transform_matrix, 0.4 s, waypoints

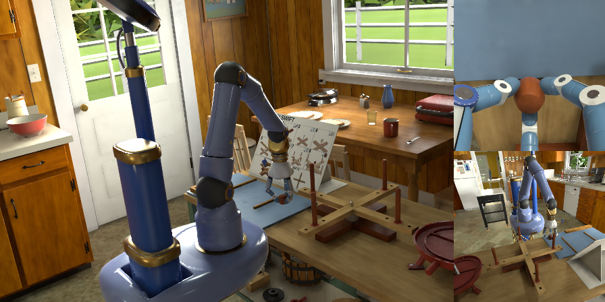R 410 107 878, 0 1 -100, 84 -54 0, 24, tips 0 -19 146, 17 11 145, -18 10 145. Base. Camera -651 -1132 1617, 53 79 -31, 80 -59 -11
matrix: 0.537 0.844 0.002 0.410 0.844 -0.537 0.006 0.107 0.007 -0.001 -1.000 0.878; gripper: 0.024; thumb: 0.000 -0.019 0.146; index: 0.017 0.011 0.145; middle: -0.018 0.010 0.145
base: 0.000 0.000 0.000

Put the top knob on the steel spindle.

matrix: 0.537 0.843 -0.003 0.478 0.843 -0.537 -0.005 -0.036 -0.006 0.000 -1.000 0.915; gripper: 0.009; thumb: 0.000 0.001 0.135; index: -0.006 -0.004 0.130; middle: 0.006 -0.004 0.131
